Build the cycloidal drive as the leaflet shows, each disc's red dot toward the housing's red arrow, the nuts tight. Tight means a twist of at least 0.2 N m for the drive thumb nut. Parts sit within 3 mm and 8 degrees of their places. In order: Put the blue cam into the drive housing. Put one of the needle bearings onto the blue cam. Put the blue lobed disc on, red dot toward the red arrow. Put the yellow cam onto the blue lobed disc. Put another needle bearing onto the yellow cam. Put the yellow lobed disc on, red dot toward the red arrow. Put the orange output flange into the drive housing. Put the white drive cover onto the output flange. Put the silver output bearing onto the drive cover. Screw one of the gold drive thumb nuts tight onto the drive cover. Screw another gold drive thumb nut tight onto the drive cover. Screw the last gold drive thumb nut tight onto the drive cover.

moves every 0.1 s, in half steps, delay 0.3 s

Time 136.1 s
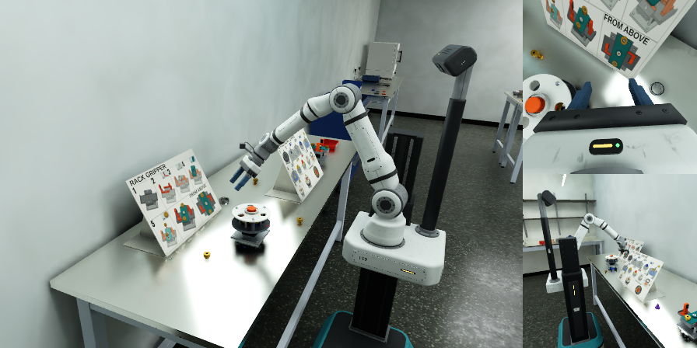C522 R476660611439576480469500595069e577557584

R491562595500528502500
R497558584500524502500
R501544561502518500500
R501528538502512500500
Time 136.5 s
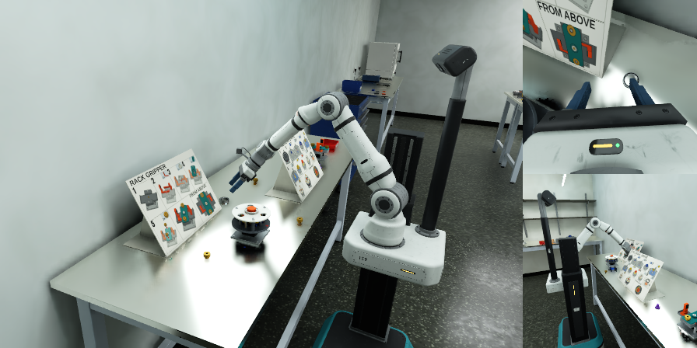C522 R472673633436576493490500599072e569566595

R501512516
R501504506
hold
hold
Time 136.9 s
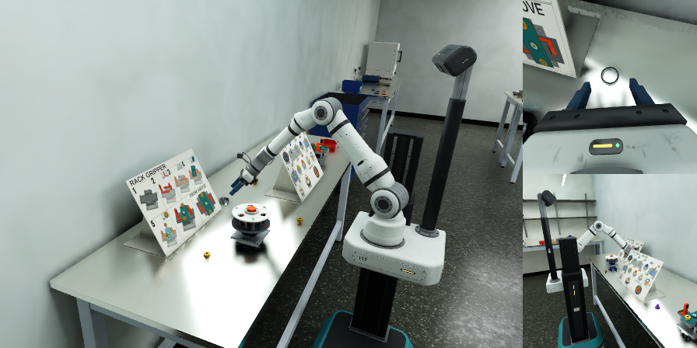C522 R472681644435576501502500600072e565573602

R489508498500500498497
R475516496
R463526497
R457532496
